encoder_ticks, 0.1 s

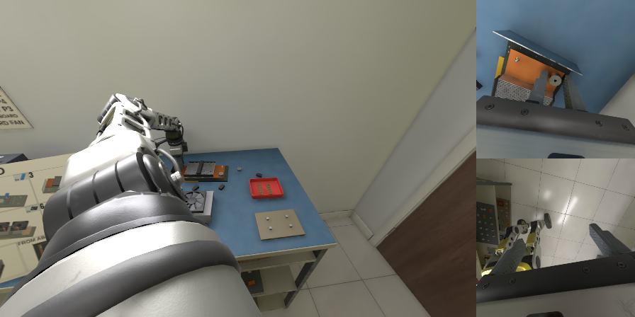R joints 50 87 -20 128 -72 115 -137, 280 -356 1143, 0 0 -100, 0 -100 0, 110. L joints 15 92 -62 45 -52 61 104, 188 745 883, 0 0 -100, 32 95 0, 28. Torso joints 471. Base. Head 57 36. Camera 87 74 1360, 44 68 -58, 84 -54 0
2621,3043,1818,3500,1231,3351,490,110,2216,3099,1347,2560,1461,2738,3237,28,471,0,0,2048,2700,2452

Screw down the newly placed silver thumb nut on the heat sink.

2622,3042,1818,3500,1231,3352,491,110,2211,3098,1352,2559,1460,2739,3359,1,471,0,0,2048,2698,2452
